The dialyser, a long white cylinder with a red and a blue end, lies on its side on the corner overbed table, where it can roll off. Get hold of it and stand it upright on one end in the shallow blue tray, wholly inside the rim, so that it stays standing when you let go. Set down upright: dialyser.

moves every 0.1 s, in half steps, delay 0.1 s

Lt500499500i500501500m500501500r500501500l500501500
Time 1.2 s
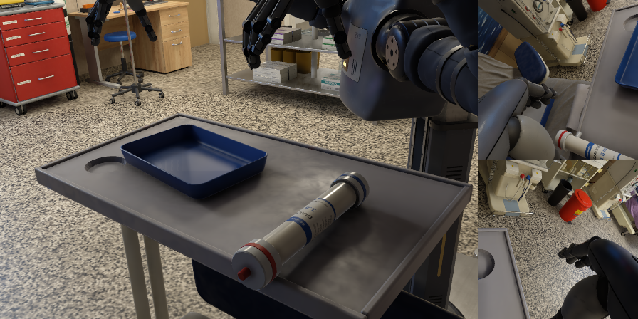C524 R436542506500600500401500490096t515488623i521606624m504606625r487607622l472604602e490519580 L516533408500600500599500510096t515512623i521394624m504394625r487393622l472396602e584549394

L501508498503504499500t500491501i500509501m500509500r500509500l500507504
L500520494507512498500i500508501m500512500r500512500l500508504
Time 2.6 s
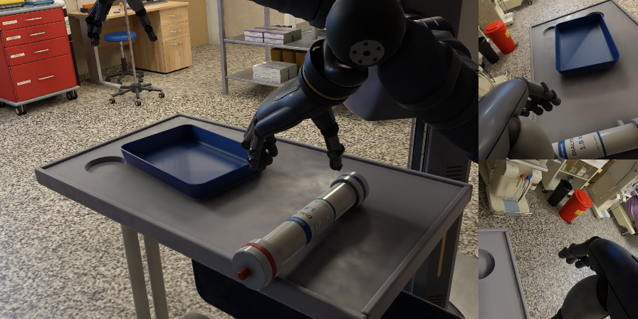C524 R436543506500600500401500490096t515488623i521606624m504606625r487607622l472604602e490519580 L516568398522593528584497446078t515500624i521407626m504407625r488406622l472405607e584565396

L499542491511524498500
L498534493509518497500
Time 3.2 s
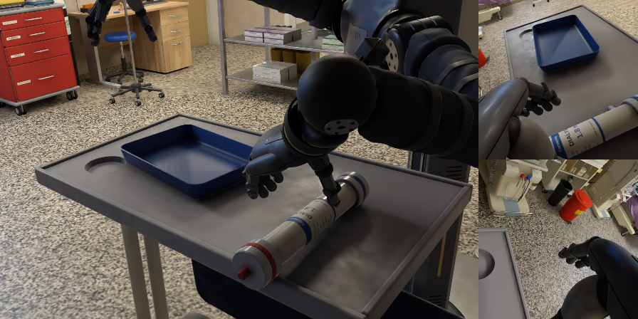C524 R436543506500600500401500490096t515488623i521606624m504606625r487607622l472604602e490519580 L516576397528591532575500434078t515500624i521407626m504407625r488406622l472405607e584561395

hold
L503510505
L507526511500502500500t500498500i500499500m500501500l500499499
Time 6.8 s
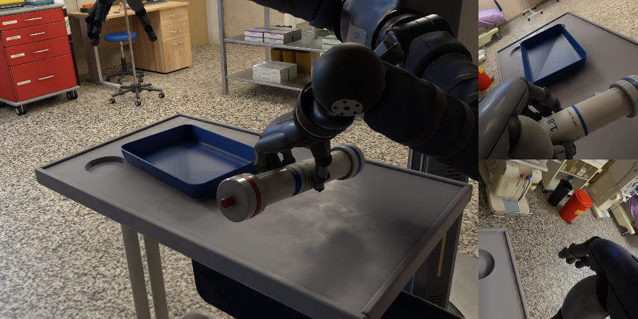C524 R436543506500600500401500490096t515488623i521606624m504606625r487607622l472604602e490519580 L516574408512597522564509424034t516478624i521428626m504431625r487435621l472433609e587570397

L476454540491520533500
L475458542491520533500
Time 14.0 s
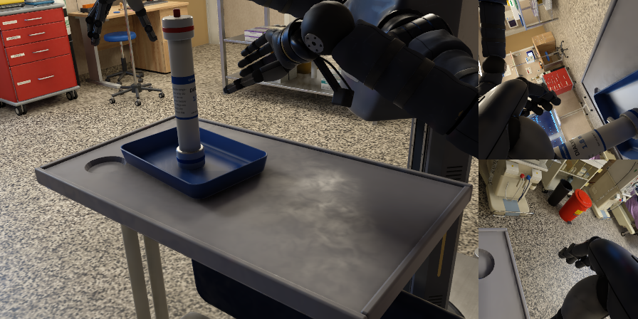C524 R436543506500600500401500490096t515488623i521606624m504606625r487607622l472604602e490519580 L496557461415546525468494405079t515500624i521407626m504407626r488406622l473405607e589567397

done
